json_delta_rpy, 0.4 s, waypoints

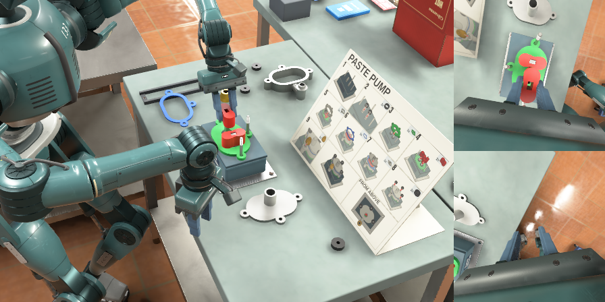R 537 -141 143, 0 0 -100, -7 -100 0, 37. L 446 215 138, 22 -22 -95, -71 -71 0, 27. Base. Camera 879 -829 1044, -28 68 -68, 92 38 0

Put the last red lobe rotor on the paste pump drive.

{"right": {"position": {"x": 0.1, "y": -0.1, "z": -0.1}}, "left": {"position": {"x": 1.3, "y": 0.9, "z": -10.1}, "rotation": {"roll": 0.0, "pitch": 0.0, "yaw": -0.4}, "grip": 0.00}}
